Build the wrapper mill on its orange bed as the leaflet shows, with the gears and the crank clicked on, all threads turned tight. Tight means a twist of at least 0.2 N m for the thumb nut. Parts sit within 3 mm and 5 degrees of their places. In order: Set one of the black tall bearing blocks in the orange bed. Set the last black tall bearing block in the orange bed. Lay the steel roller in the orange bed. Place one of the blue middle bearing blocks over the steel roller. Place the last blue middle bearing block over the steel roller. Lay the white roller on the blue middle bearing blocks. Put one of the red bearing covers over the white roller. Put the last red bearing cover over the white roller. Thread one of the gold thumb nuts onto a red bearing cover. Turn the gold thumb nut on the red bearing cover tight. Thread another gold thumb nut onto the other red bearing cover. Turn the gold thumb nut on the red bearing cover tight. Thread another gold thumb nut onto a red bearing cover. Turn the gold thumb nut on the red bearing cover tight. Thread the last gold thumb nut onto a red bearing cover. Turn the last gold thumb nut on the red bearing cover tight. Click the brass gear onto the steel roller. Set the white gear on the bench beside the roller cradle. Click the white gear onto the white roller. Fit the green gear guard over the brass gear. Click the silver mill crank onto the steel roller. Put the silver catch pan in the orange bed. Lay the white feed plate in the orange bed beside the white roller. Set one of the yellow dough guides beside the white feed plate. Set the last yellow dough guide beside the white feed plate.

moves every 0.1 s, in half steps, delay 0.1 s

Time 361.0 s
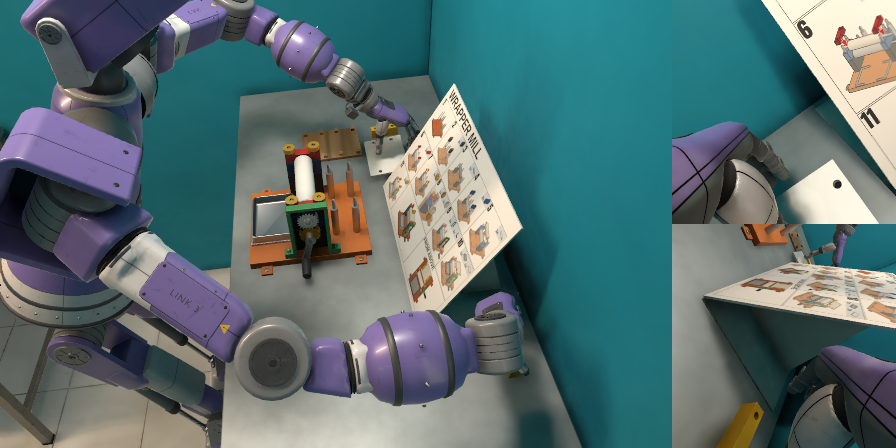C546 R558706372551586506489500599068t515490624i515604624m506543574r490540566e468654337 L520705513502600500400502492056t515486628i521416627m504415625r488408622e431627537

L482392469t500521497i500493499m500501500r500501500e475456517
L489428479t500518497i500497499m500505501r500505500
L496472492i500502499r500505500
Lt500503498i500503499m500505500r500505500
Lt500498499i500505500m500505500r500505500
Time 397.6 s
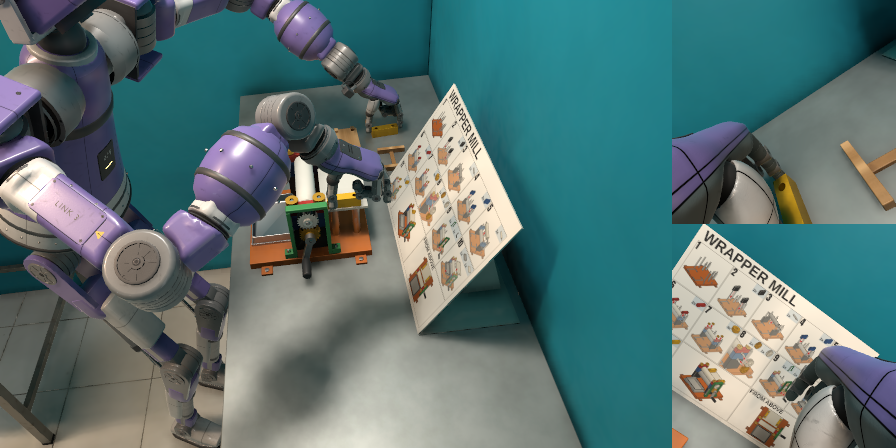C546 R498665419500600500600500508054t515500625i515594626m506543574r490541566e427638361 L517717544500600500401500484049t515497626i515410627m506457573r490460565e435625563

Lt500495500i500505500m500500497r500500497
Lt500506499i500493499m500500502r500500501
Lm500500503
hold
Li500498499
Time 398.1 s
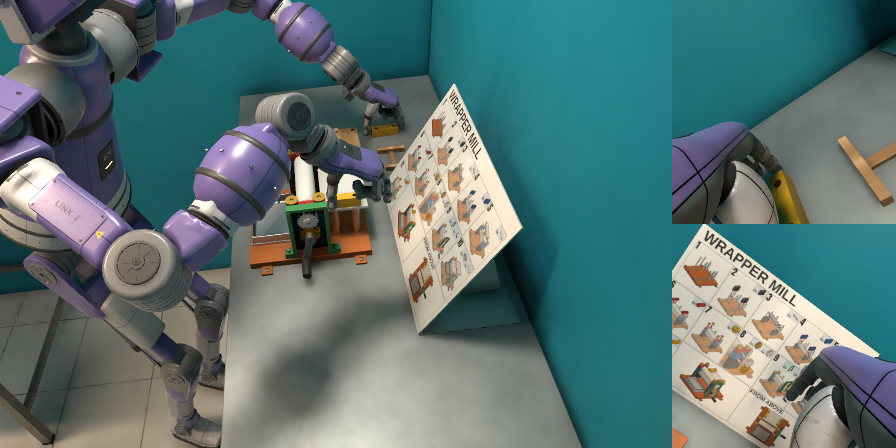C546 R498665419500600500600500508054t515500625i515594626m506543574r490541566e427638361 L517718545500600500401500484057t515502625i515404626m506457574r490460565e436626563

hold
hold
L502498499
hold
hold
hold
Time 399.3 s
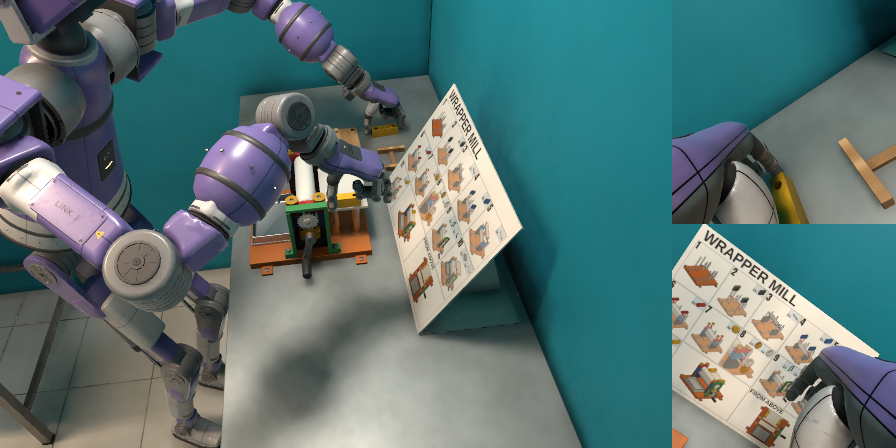C546 R498665419500600500600500508054t515500625i515594626m506543574r490541566e427638361 L517718544500600500401500484050t515499625i515411625m506457574r490460566e436626563

Li500505500
Lt500497500i500505500
Lt500498500i500501500
Lt500487501i500511500m500500498r500500499
Lt501475499i502522498m500500497r500500497
Lt502469497i503529495m500500497
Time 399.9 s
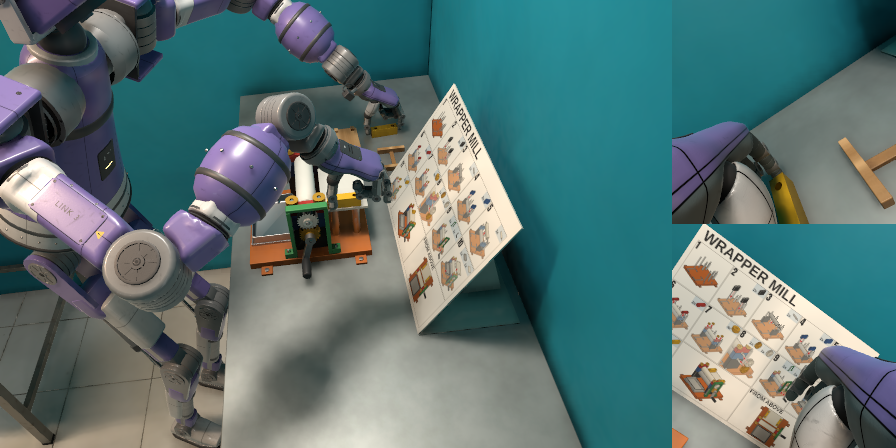C546 R498665419500600500600500508054t515500625i515594626m506543574r490541566e427638361 L517718544500600500401500484045t515496624i515415625m506457574r490460566e436626563

Lm500500497r500500497
Lt502470496i502530494m500500497r500500497
Li502530495m500500497
Lm500500497r500500497
hold
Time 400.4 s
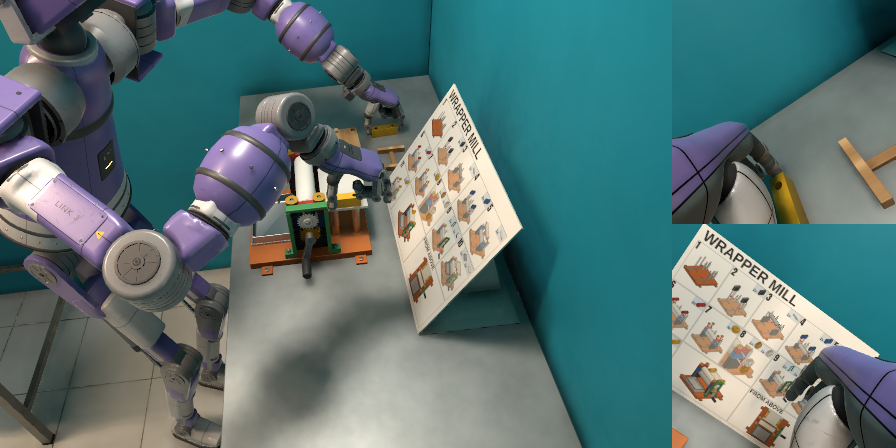C546 R498665419500600500600500508054t515500625i515594626m506543574r490541566e427638361 L517718544500600500401500484043t515495624i516416625m506456568r490460560e436626563

L500490500m500500497r500499497
L498470499
L494446487m500500497r500499498
L487426470
L477416452500502500500
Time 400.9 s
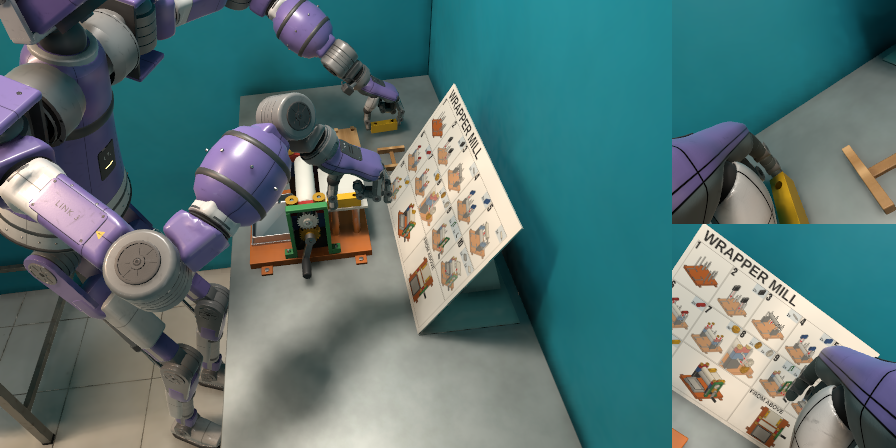C546 R498665419500600500600500508054t515500625i515594626m506543574r490541566e427638361 L516712544500600500401500484043t515494624i516416626m506456564r490458557e434623564

L470410436m500499499r500499499
L465416425501504502500
L462420415
L460434410
L458444402498504501500
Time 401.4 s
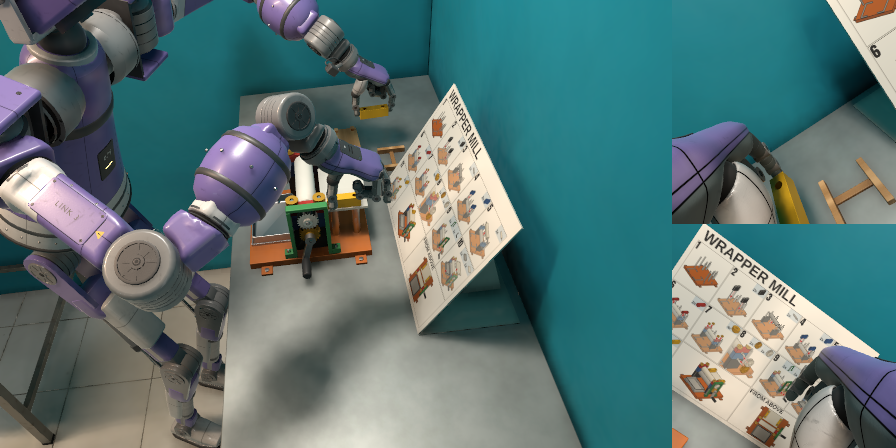C546 R498665419500600500600500508054t515500625i515594626m506543574r490541566e427638361 L509690527500600500401500486044t515494624i516416626m506455563r490457556e428619568

L454448395
L452452395500504500500e539490478
L451466393
L454484395501504502500
L456508401
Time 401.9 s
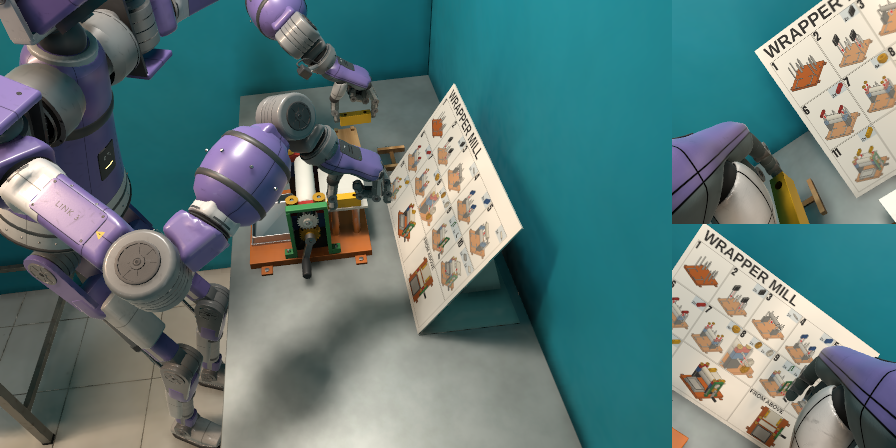C546 R498665419500600500600500508054t515500625i515594626m506543574r490541566e427638361 L496677498501600500401501489044t515494624i516416626m506455563r490457556e439617561

L460526408500504500500
L470540434
L482546461498502501500e529516471
L492538486
L499518496
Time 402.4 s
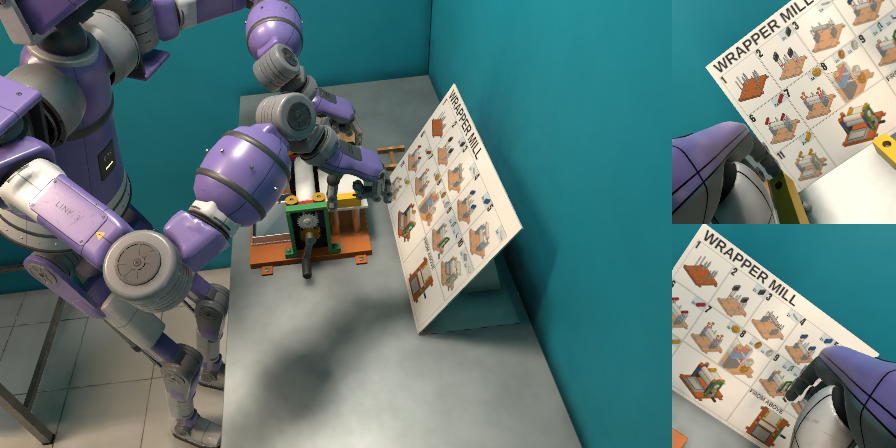C546 R498665419500600500600500508054t515500625i515594626m506543574r490541566e427638361 L488684481501600500400501491044t515494624i516416626m506455563r490457556e449621552

hold
hold
Lt503470497
L499500502
L499504504502500499500
L499506502504500499500
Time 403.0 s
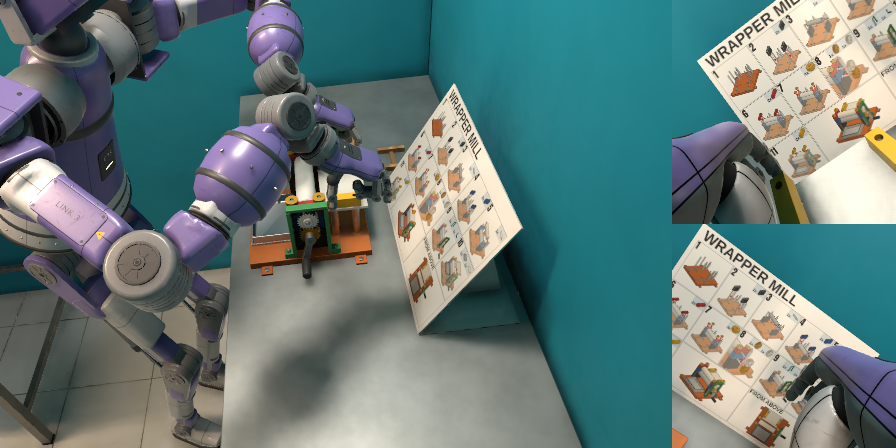C546 R498665419500600500600500508054t515500625i515594626m506543574r490541566e427638361 L487687481500600500400500491044t516495625i516416626m506455563r490457556e449622552

L500506500
L500504500
L501506502
L501506502
L500506500
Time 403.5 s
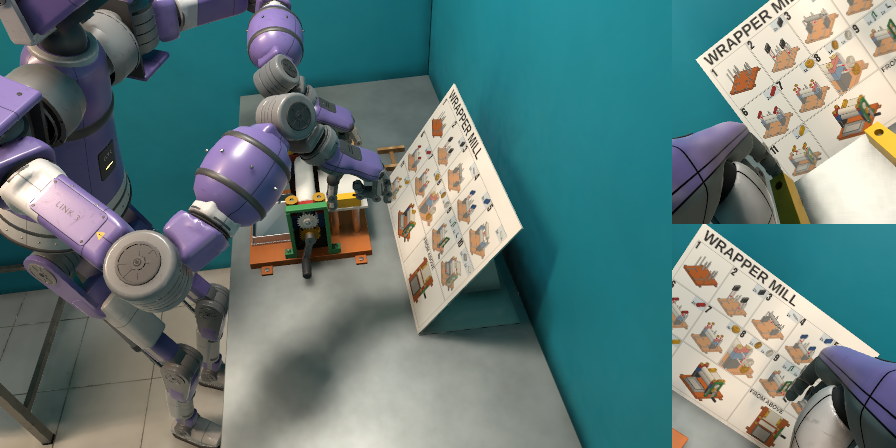C546 R498665419500600500600500508054t515500625i515594626m506543574r490541566e427638361 L487688481501600501400501491044t516495625i516416626m506455563r490457556e450623551

L500508500
L500510500
L500510500
L500508500
L500508500
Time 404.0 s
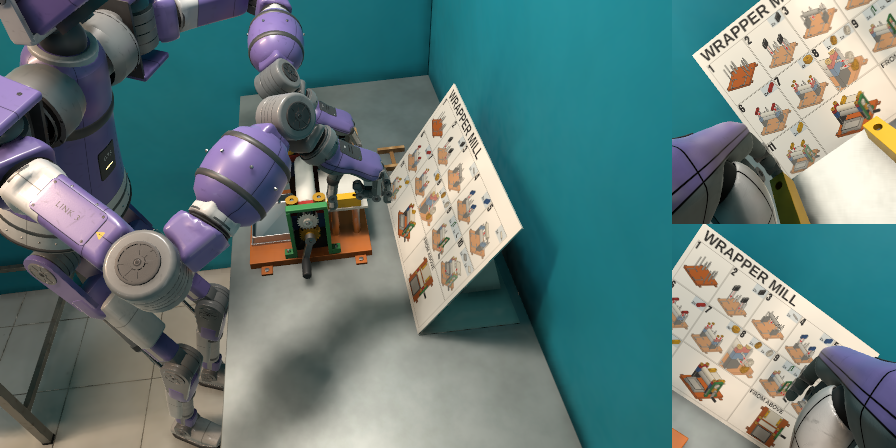C546 R498665419500600500600500508054t515500625i515594626m506543574r490541566e427638361 L487691481501600501400501491044t516495625i516416626m506455563r490457556e450624551

L500510500
L500510500
L500510500
L500508500
hold
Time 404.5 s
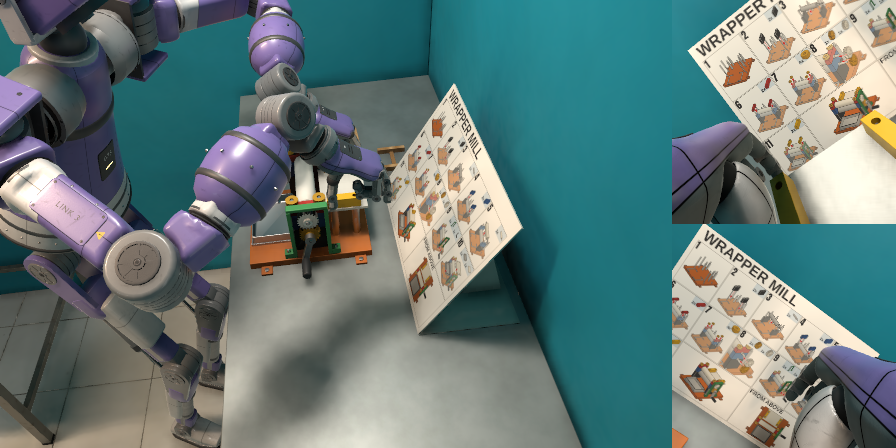C546 R498665419500600500600500508054t515500625i515594626m506543574r490541566e427638361 L488693481501600501400501491044t516495625i516416626m506455563r490457556e450625551

hold
L500500500t501484500i500515499
Lt500501500i500501500
Li500499500
Lt500501500i501498500
L500498500t500501500i500498500
L500496500t500502500i500498500
L500482500t500505500i500493500m500501504r500501504
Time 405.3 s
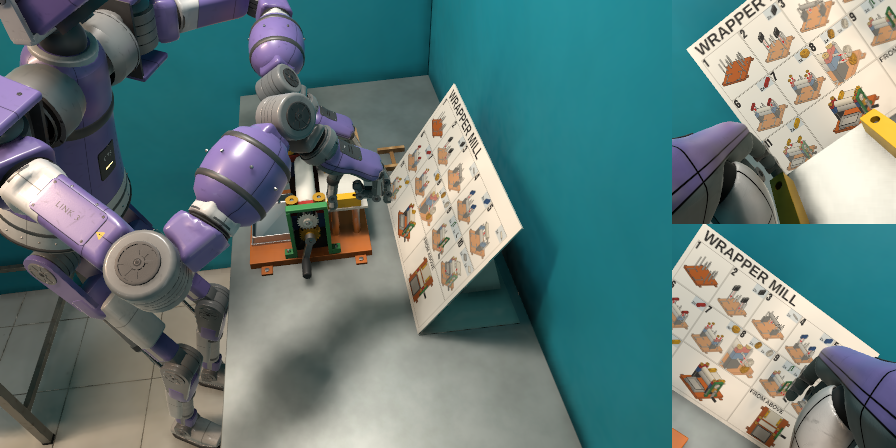C546 R498665419500600500600500508054t515500625i515594626m506543574r490541566e427638361 L487693481501600501400501491048t516498625i516413626m506455563r490457556e450625551

L501464502t499503500m500502507r500502506
L500442508500498500500t499501500i499496500m500502507r500502508
L501434523500496500500i499499500m500500506
L504446549500492500500m500499505r500500504e463470538
L506470575500488500500t500499500r500500502e445476552
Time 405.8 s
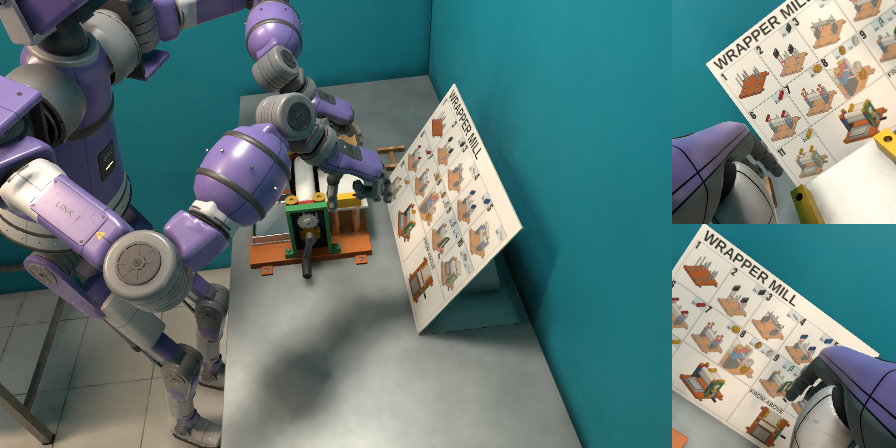C546 R498665419500600500600500508054t515500625i515594626m506543574r490541566e427638361 L488682483501600501401501490054t515501625i515406626m506458571r490460564e448621554

L507486592500486500500
L508492596500486500500
L508490598500486500500
L508490598500484500500
L508492598500484500500
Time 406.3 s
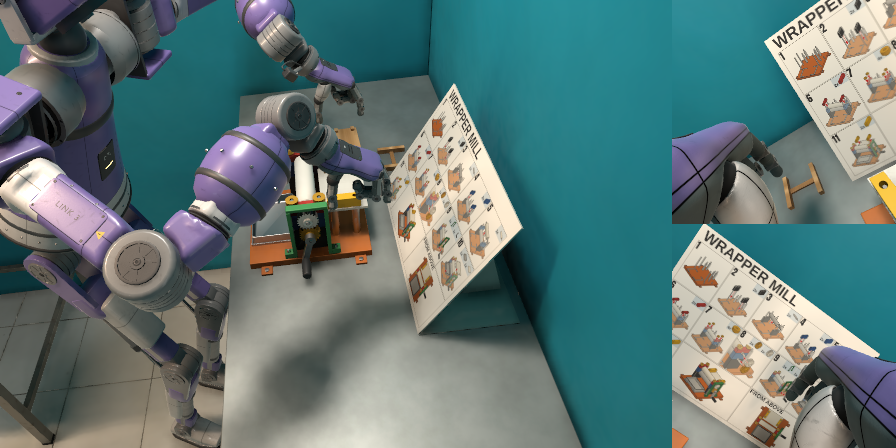C546 R498665419500600500600500508054t515500625i515594626m506543574r490541566e427638361 L489677506501600501402501478053t515500625i515406626m506457574r490460566e430617567

L507492594502486499500
L508492581502488499500
L504494563500490500500
L502496535500494500500
hold
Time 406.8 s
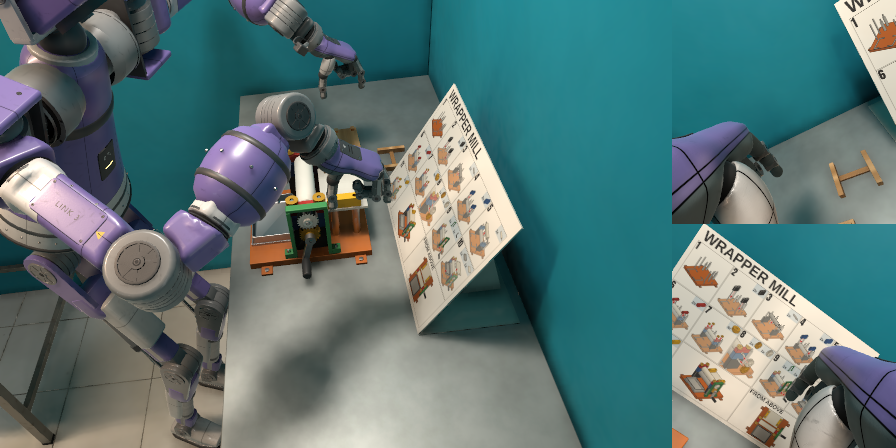C546 R498665419500600500600500508054t515500625i515594626m506543574r490541566e427638361 L491675528501600501406501467053t515500625i515406626m506457574r490460566e415616573

L502500499
hold
hold
hold
hold
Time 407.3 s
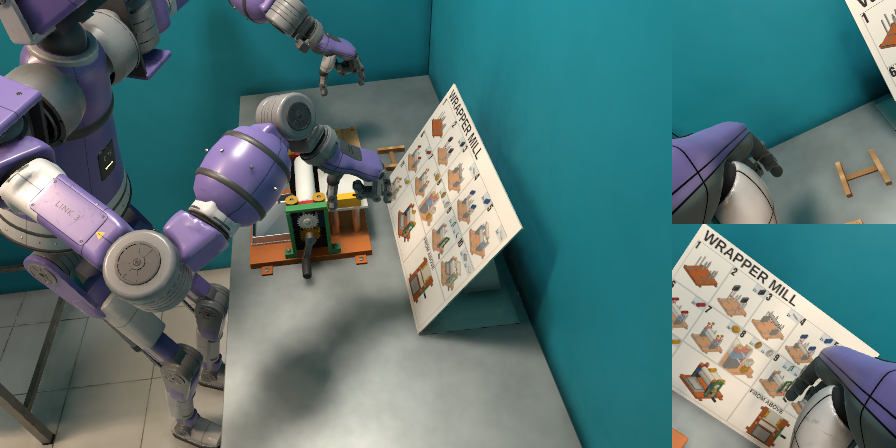C546 R498665419500600500600500508054t515500625i515594626m506543574r490541566e427638361 L491675529501600501406501466053t515500625i515406626m506457574r490460566e414616574

hold
hold
hold
hold
hold
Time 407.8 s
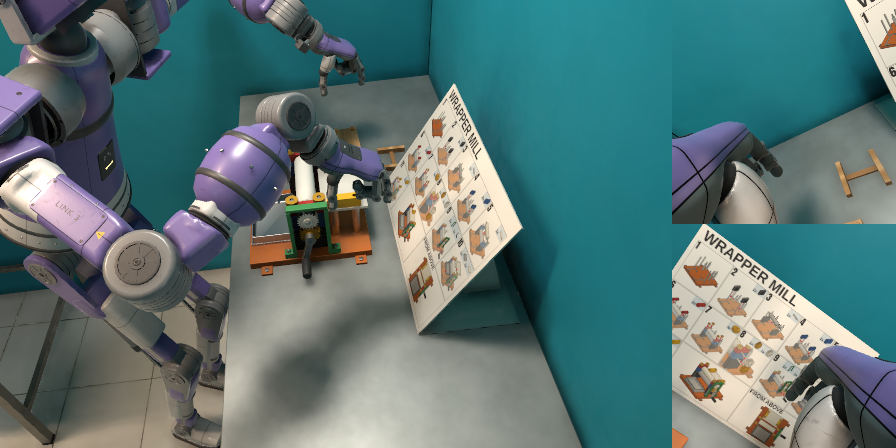C546 R498665419500600500600500508054t515500625i515594626m506543574r490541566e427638361 L491675529501600501406501466053t515500625i515406626m506457574r490460566e414616574

done
